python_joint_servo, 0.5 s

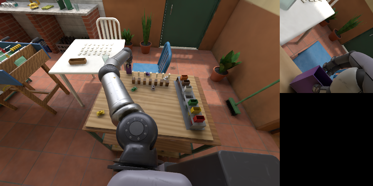R joints 88 53 -71 48 91 -40 -20, 214 -783 871, 0 0 -100, 6 -100 0, 19, tips 13 24 104, 20 56 105, 6 56 104, -8 34 52. Torso joints 753. Base. Head -85 52. Camera 56 -77 1419, 5 -61 -79, -100 -9 0
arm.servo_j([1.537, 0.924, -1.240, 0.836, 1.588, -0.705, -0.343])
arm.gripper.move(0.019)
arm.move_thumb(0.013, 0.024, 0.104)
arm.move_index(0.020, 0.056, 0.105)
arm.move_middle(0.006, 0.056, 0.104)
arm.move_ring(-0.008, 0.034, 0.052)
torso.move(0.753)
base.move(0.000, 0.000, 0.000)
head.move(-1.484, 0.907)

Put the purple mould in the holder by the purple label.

arm.servo_j([1.721, 0.872, -1.424, 0.948, 1.572, -0.799, -0.391])
arm.gripper.move(0.005)
arm.move_thumb(0.014, 0.036, 0.100)
arm.move_index(0.019, 0.050, 0.104)
arm.move_middle(0.005, 0.050, 0.102)
arm.move_ring(-0.008, 0.034, 0.049)
